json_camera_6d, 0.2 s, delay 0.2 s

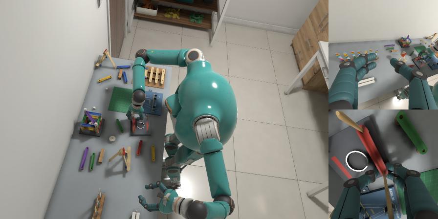R -188 57 1636, -21 55 81, -94 -35 0, 9, tips 0 -14 144, 12 12 146, -12 11 146. L -73 334 1047, -80 -8 59, 41 -80 44, 30, tips 0 24 146, 12 -23 147, -12 -23 147. Base. Camera 1421, 14 -57 -81
{"right": {"position": [-0.188, 0.057, 1.636], "rotation": [-0.285, 0.759, -0.585, -0.935, -0.354, -0.004], "gripper": 0.009, "thumb": [0.000, -0.014, 0.144], "index": [0.012, 0.012, 0.146], "middle": [-0.012, 0.011, 0.146]}, "left": {"position": [-0.073, 0.334, 1.047], "rotation": [-0.435, -0.597, -0.674, 0.410, -0.798, 0.443], "gripper": 0.030, "thumb": [0.000, 0.024, 0.146], "index": [0.012, -0.023, 0.147], "middle": [-0.012, -0.023, 0.147]}, "base": [0.000, 0.000, 0.000]}

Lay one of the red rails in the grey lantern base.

{"right": {"position": [-0.184, 0.039, 1.611], "rotation": [-0.286, 0.759, -0.585, -0.935, -0.355, -0.004], "gripper": 0.032, "thumb": [0.000, -0.025, 0.145], "index": [0.012, 0.024, 0.146], "middle": [-0.012, 0.023, 0.146]}, "left": {"position": [-0.073, 0.334, 1.047], "rotation": [-0.435, -0.598, -0.674, 0.410, -0.797, 0.443], "gripper": 0.030, "thumb": [0.000, 0.024, 0.146], "index": [0.012, -0.022, 0.147], "middle": [-0.012, -0.022, 0.147]}, "base": [0.000, 0.000, 0.000]}
